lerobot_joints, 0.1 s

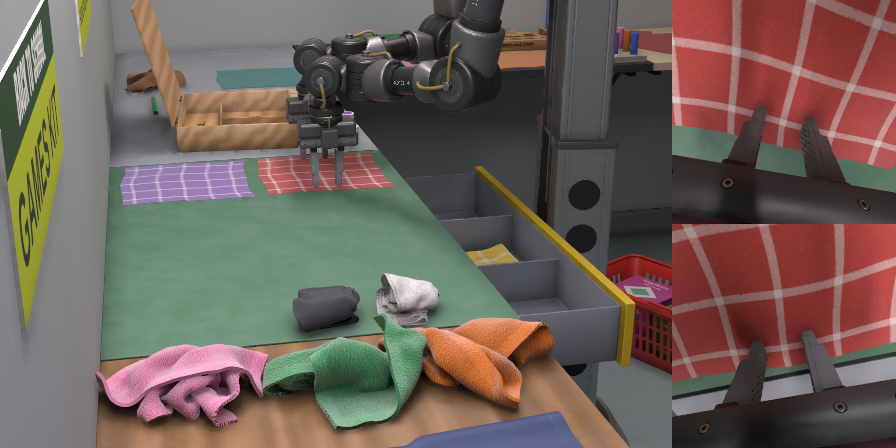R joints 3 0 -24 89 29 -92 -105, 410 -157 813, 0 0 -100, 98 17 0, 36. L joints 6 -4 -42 84 31 -91 -69, 380 38 813, 0 0 -100, -98 -17 0, 35. Torso joints 933. Base. Camera 351 2005 1437, 1 -94 -34, -100 0 -1
{"right_j1.pos": 3.4, "right_j2.pos": -0.3, "right_j3.pos": -24.3, "right_j4.pos": 88.6, "right_j5.pos": 29.3, "right_j6.pos": -92.3, "right_j7.pos": -105.0, "right_grip.pos": 32, "left_j1.pos": 5.9, "left_j2.pos": -4.4, "left_j3.pos": -42.2, "left_j4.pos": 83.7, "left_j5.pos": 31.2, "left_j6.pos": -91.1, "left_j7.pos": -68.8, "left_grip.pos": 31, "t1.pos": 932.6, "forward.pos": 0.0, "left.pos": 0.0, "turn_left.pos": 0.0}

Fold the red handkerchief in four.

{"right_j1.pos": 3.4, "right_j2.pos": -0.4, "right_j3.pos": -24.2, "right_j4.pos": 88.5, "right_j5.pos": 29.2, "right_j6.pos": -92.1, "right_j7.pos": -105.0, "right_grip.pos": 29, "left_j1.pos": 5.9, "left_j2.pos": -4.5, "left_j3.pos": -42.1, "left_j4.pos": 83.5, "left_j5.pos": 31.1, "left_j6.pos": -91.0, "left_j7.pos": -68.8, "left_grip.pos": 29, "t1.pos": 932.3, "forward.pos": 0.0, "left.pos": 0.0, "turn_left.pos": 0.0}
